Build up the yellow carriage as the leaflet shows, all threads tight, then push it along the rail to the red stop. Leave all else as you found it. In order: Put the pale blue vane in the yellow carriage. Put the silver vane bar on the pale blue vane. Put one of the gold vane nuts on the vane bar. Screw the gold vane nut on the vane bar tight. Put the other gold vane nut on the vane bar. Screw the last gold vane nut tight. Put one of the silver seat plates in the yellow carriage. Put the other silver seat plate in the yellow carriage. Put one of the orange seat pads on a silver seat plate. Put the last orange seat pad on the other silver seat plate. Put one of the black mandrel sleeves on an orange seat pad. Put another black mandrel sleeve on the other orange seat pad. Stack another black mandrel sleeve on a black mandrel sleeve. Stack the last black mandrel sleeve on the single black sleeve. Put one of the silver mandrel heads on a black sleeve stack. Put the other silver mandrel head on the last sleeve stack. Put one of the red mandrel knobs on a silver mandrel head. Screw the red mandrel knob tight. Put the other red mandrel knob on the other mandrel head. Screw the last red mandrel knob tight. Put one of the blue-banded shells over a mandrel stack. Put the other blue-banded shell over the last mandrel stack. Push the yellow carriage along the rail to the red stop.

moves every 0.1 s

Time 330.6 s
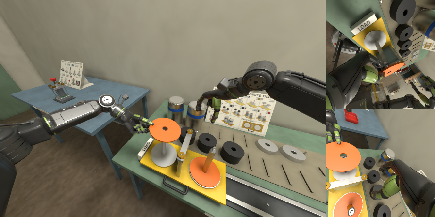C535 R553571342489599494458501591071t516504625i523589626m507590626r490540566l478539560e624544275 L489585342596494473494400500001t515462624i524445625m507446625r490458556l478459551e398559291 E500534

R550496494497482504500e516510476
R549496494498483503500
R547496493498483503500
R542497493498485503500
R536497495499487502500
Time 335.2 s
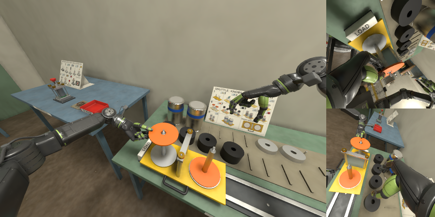C535 R588569338485597481424501565071t516504625i523589626m507590626r490540566l478539560e630549265 L487598345594480474480402504001t515461624i524445625m506445625r490457556l478459551e400572291 E500534

L499504499
L499504499
L499504498
L499504498
L499503499
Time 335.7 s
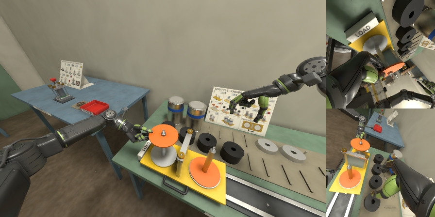C535 R588569338485597481424501565071t516504625i523589626m507590626r490540566l478539560e630549265 L487600344594480474480402504001t515461624i524445625m506445625r490457556l478459551e400574291 E500534

hold
hold
hold
Lt501487496i499506498m500505498
Lt500498500i500501500m500501500
Lt500502500i500498500m500498500
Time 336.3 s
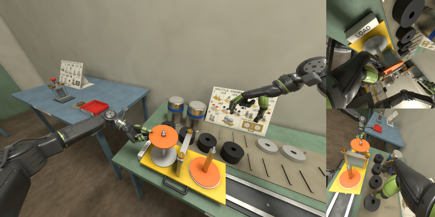C535 R588569338485597481424501565071t516504625i523589626m507590626r490540566l478539560e630549266 L487601345594480474480402504003t515463625i524445626m507445626r490457556l478459551e400574291 E500534

Lt500503500i500496500m500496500
Lt500506499i500492500m500491500r500501501l500501501
Lt500512499i501487499m500486499r500502504
Lt500510500i500490500m500489500r500501503l500501504
Lt500506500i499493500m500495500r500501507
